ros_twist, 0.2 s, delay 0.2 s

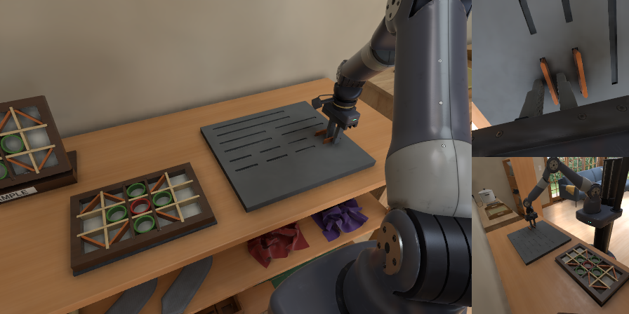R 523 -277 36, 0 0 -100, 100 0 0, 22. Base. Camera 6 302 605, 67 -30 -68, -41 -91 0

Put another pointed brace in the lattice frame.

twist: {linear: {x: 0.000, y: 0.000, z: 0.000}, angular: {x: 0.00, y: 0.00, z: 0.00}}
gripper: {position: 0.000}
cmd_vel: {linear: {x: 0.000, y: 0.000}, angular: {z: 0.00}}
